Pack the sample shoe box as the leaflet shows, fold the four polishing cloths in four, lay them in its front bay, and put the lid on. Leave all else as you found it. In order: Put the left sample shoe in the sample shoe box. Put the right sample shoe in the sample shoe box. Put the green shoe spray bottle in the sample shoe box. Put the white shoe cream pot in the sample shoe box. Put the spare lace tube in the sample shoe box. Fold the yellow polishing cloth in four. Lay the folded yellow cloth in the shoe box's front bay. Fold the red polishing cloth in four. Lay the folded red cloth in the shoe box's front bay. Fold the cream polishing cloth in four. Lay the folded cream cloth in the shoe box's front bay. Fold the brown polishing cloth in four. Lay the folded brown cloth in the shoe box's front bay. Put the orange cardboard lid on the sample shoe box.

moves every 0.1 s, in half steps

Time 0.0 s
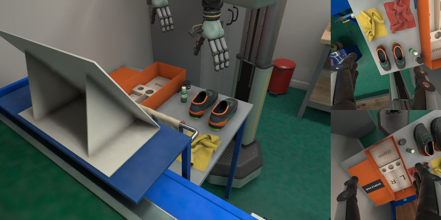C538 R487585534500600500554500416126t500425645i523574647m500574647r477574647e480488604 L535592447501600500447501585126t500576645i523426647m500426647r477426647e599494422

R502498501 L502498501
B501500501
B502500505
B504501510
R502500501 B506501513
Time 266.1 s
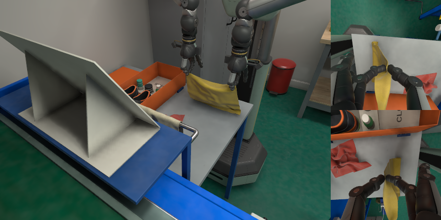C538 R519629490500600500558500582000t500489643i523584643m500507644r477587641e478523541 L566631456500600500442500419000t500511643i523421645m500494644r477416643e625523431

R490520481 L490520481
R491520482 L490520481
R491520482 L491520482
R490518481 L491520482
R490518481 L490520481
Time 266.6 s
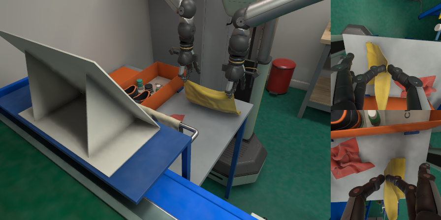C538 R516635484500600500558501582000t500489643i523584643m500507644r477587641e479527538 L563637451500600500442500419000t500511643i523421645m500494644r477416643e623527431

R490520481e508508484 L490518481
R490520481 L490518481
R490518481 L490520481
R490518484 L491520482
R491518482 L490518481
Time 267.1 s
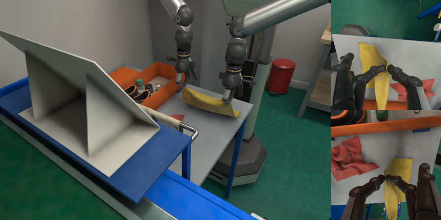C538 R513641479500600500558501582000t500489643i523584643m500507644r477587641e481529534 L560643445500600500442500418000t500511643i523421645m500494644r477416643e621531431

R491518482 L490518484
R492516485 L491516486
R494512490 L495510488
R497508494 L497506492
R499502497 L499504497
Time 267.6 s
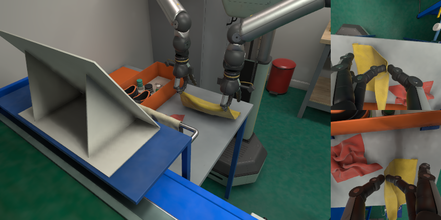C538 R511645475500600499558501582000t500489643i523584643m500507644r477587641e482532532 L558646441500600500442500418000t500511643i523421645m500494644r477416643e619533432

hold
hold
hold
R503492506 L503492506
R508486511 L508486511
R512480515 L512480515
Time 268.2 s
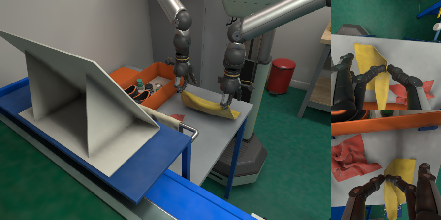C538 R512643476500600499558501581000t500489643i523584643m500507644r477587641e482532532 L559645443500600500442500419000t500511643i523421645m500494644r477416643e620533432

R514476521 L517474520
R517470524 L518470525
R517468527 L517470527
R517470527503500499500 L517468527e506478501
R519470528 L519468528
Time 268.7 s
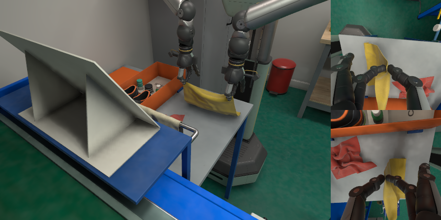C538 R516635483500600500558500582000t500489643i523584643m500507644r477587641e480527536 L563637449500600500442500418000t500511643i523421645m500494644r477416643e623528431

R519468528 L521470529
R519470528 L519470528
R519472528 L519470528
R519472528e496480512 L521470529
R518472530e499478511 L520472531
